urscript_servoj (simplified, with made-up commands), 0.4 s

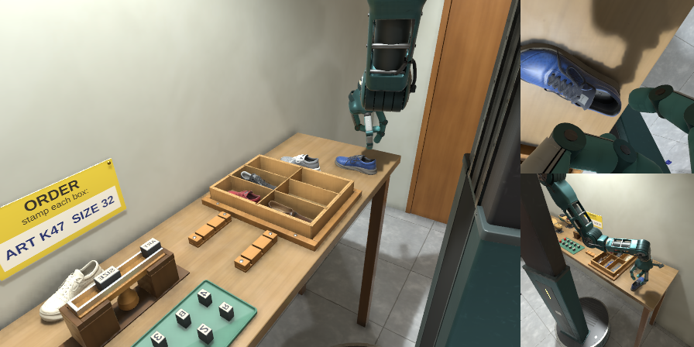R joints 88 24 73 28 -87 112, 127 -445 911, -17 6 -98, -94 30 17, 42, tips 0 30 107, 25 14 152, -26 15 153. Torso joints 813. Base. Camera 61 546 1356, 34 -80 -49, -93 -36 -6
servoj([1.5277, 0.4250, 1.2793, 0.4883, -1.5152, 1.9476])
rq_move(182)
set_thumb([0.000, 0.030, 0.107])
set_index([0.025, 0.014, 0.152])
set_middle([-0.026, 0.015, 0.153])
set_torso([0.813])
set_base([0.000, 0.000, 0.0000])

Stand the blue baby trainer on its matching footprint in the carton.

servoj([1.5375, 0.3664, 1.1902, 0.4978, -1.3897, 1.8687])
rq_move(183)
set_index([0.025, 0.015, 0.152])
set_middle([-0.026, 0.014, 0.153])
set_base([0.000, 0.000, -0.0002])
